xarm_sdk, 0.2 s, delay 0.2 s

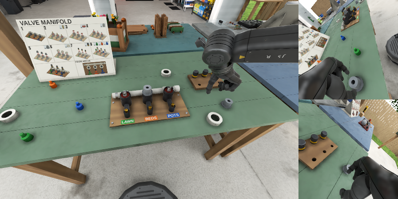R 464 -323 103, 1 0 -100, 18 -98 0, 29, tips 15 17 124, 16 77 126, 6 44 74, -10 40 65, -22 39 60. L 358 557 57, 0 0 -100, -55 84 0, 28, tips 15 -17 124, 15 -77 125, 6 -43 74, -10 -40 66, -22 -40 59. Base. Head -6 41. Camera 138 -7 440, 66 -8 -75, -10 -100 1
right.set_servo_cartesian([464.5, -323.0, 103.0, -179.8, -0.5, 10.4])
right.set_gripper_position(253)
right.move_thumb(15.3, 16.9, 124.2)
right.move_index(15.6, 77.1, 125.5)
right.move_middle(5.9, 43.7, 74.0)
right.move_ring(-9.8, 40.2, 65.5)
right.move_little(-21.5, 39.2, 59.7)
left.set_servo_cartesian([357.7, 557.0, 56.7, -180.0, -0.1, -146.9])
left.set_gripper_position(248)
left.move_thumb(15.0, -17.0, 124.0)
left.move_index(14.8, -76.9, 125.3)
left.move_middle(5.8, -43.2, 73.7)
left.move_ring(-9.9, -40.1, 65.9)
left.move_little(-21.8, -39.5, 59.2)
base.move(0.0, 0.0, 0.0)
head.move(-5.7, 41.2)

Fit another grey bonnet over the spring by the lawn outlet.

right.set_servo_cartesian([455.6, -407.4, 67.2, -180.1, -0.4, 4.9])
right.set_gripper_position(254)
right.move_thumb(15.3, 16.3, 124.5)
right.move_index(15.6, 77.1, 125.6)
right.move_middle(5.8, 43.8, 73.3)
right.move_ring(-9.8, 40.3, 66.0)
right.move_little(-21.2, 39.3, 59.2)
left.set_servo_cartesian([357.7, 556.7, 57.2, -180.0, -0.1, -146.9])
left.move_thumb(15.1, -17.7, 124.0)
left.move_index(14.6, -77.1, 125.3)
left.move_middle(5.8, -43.2, 73.9)
left.move_ring(-9.9, -40.0, 65.9)
left.move_little(-21.7, -39.5, 59.3)
base.move(0.0, 0.1, 0.0)
